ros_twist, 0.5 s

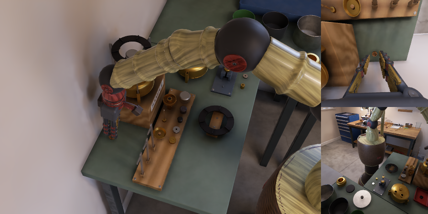R 684 260 77, 12 5 -99, -43 90 0, 33. Camera 83 616 1162, 41 -40 -82, -71 -70 -2

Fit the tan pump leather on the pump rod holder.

twist: {linear: {x: 0.009, y: 0.005, z: -0.027}, angular: {x: -0.01, y: 0.01, z: 0.00}}
gripper: {position: 0.033}
